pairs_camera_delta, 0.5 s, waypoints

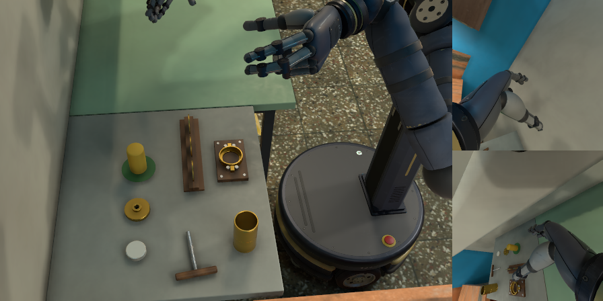R -137 -354 1305, 3 93 -37, -93 16 34, 96, tips 15 -12 123, 21 106 124, 4 106 125, -13 107 122, -28 104 102. L 38 -154 758, -98 15 12, 0 -62 79, 96, tips 15 12 123, 24 -105 124, 6 -106 125, -10 -40 71, -22 -39 65. Camera 1057, 1 -62 -78

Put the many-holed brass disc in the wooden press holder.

R: position x=+0 y=+0 z=+0 | L: position x=-16 y=+10 z=+30 rotation rx=-3.4 ry=+5.1 rz=-1.6 grip=-23 thumb thumb_x=+0 thumb_y=-17 thumb_z=+1 index index_x=+0 index_y=+18 index_z=+1 middle middle_x=+0 middle_y=+16 middle_z=+0 ring ring_x=+0 ring_y=+0 ring_z=-4 little little_x=+1 little_y=+0 little_z=-6
